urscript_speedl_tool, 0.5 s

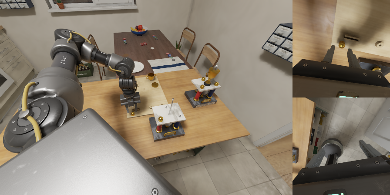R 578 372 53, 0 100 0, 76 0 -65, 110. L -90 578 416, 3 99 -12, 98 0 20, 40. Base. Head 41 48. Camera 637, 0 74 67, 100 0 0

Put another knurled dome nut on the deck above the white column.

speedl(in_tool([0.000, 0.000, 0.000, 0.00, 0.00, 0.00]), a=5) # right
rq_move(0) # right
speedl(in_tool([0.005, 0.001, 0.046, 0.00, 0.00, 0.00]), a=5) # left
rq_move(162) # left
set_base([0.000, 0.000, 0.000])
set_head([0.00, 0.00])
